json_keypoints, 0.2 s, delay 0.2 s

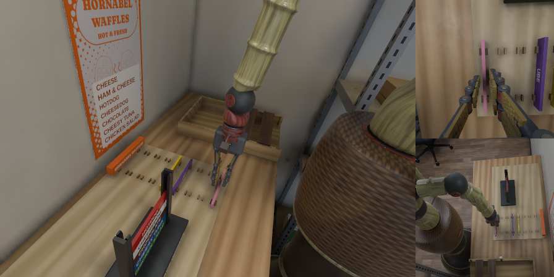R 413 162 54, -4 11 -99, 95 30 0, 19. Camera 210 656 574, 40 -72 -57, -82 -56 13
{"arm": {"points": [417.0, 148.0, 173.1, 394.1, 155.8, 53.9, 431.3, 167.4, 53.9]}}

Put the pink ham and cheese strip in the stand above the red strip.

{"arm": {"points": [416.4, 148.0, 145.6, 393.7, 156.0, 26.5, 430.9, 167.5, 26.5]}}
